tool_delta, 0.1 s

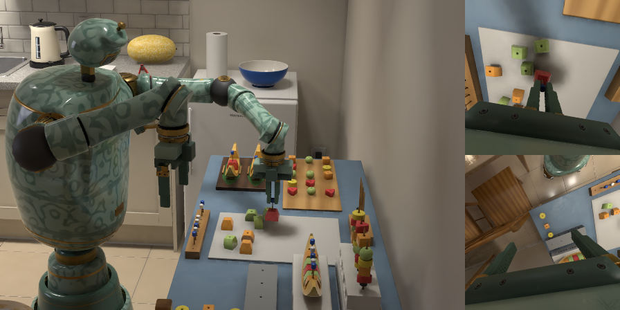R -123 591 1288, 0 100 0, 25 0 97, 110. L 124 816 1719, 2 100 1, 98 -2 -19, 11. Base. Camera 1721, 0 37 93, 100 -1 0

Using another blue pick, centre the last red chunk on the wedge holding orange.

R500501500 L542489473500500500497 B500500500
